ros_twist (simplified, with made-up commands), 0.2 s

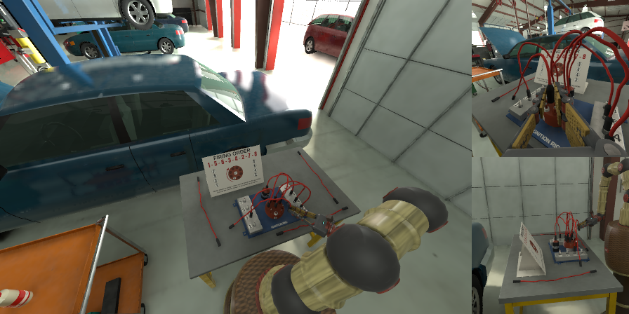R 326 -265 187, 83 54 -15, 55 -84 -2, 17. Base. Camera 49 158 1011, 66 -22 -71, -32 -95 0

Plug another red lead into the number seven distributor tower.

twist: {linear: {x: 0.109, y: -0.022, z: -0.056}, angular: {x: 0.07, y: -0.12, z: -0.25}}
gripper: {position: 0.000}
cmd_vel: {linear: {x: 0.000, y: 0.000}, angular: {z: 0.00}}
